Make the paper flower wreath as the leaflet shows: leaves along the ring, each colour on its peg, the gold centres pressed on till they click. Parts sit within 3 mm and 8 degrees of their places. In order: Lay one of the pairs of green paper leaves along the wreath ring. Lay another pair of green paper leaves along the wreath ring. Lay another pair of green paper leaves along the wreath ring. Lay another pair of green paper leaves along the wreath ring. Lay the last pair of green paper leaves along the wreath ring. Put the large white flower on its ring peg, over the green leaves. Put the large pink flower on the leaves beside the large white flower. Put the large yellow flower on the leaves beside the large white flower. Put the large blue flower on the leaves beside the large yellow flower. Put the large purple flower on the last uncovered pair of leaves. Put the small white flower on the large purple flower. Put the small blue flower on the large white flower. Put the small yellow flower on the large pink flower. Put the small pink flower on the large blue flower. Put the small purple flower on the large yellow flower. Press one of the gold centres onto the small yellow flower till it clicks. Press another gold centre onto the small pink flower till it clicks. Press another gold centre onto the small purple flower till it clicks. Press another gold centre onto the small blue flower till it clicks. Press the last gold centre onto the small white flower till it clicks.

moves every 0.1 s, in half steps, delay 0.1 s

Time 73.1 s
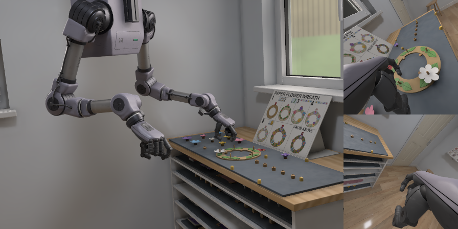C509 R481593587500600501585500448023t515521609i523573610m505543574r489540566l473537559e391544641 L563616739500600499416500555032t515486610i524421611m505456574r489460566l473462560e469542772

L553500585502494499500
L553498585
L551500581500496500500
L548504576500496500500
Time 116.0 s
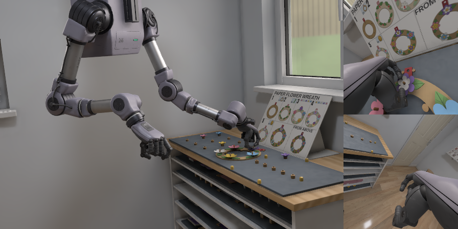C509 R481593587500600500585500448023t515521609i523573610m505543574r489540566l473537559e391544641 L588624723500600500435500424012t515473608i523435609m505456568r489459561l473461555e497548722

Lt500503500i500497500m500500501r500500501l500500501
Lt500505500i500495500m500500503r500501503l500501503
Lm500500504r500501504l500501503
Lm500500504l500501503
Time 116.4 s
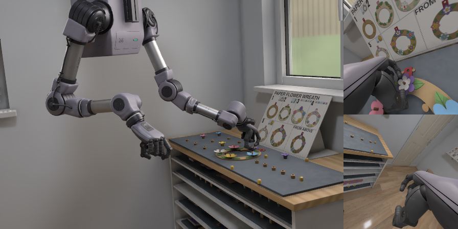C509 R481593587500600500585500448023t515521609i523573610m505543574r489540566l473537559e391544641 L588624723500600500435500424019t515477608i523430609m505457571r489460564l473462557e497548722

Lm500500503r500500502
hold
hold
L500482500
L499466503t500502500i500498500
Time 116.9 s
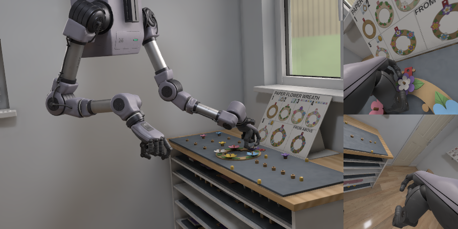C509 R481593587500600500585500448023t515521609i523573610m505543574r489540566l473537559e391544641 L588624723500600500435500424020t515478608i523430609m505457574r489460566l473463559e496548722

L494464522500494500500
L486470547500486500500
L477482573501480502500
L473496589501476502500
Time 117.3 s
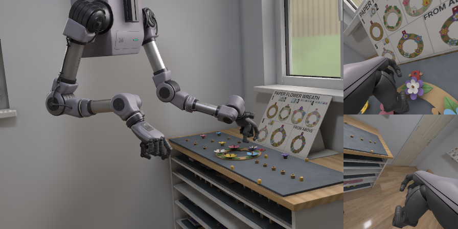C509 R481593587500600500585500448023t515521609i523573610m505543574r489540566l473537559e391544641 L586616730500600500441500420023t515480608i523428609m505457574r489460566l473463559e492550728

L471500598500472500500
L468500604500470500500
L465500608500470500500
L468500608501470502500
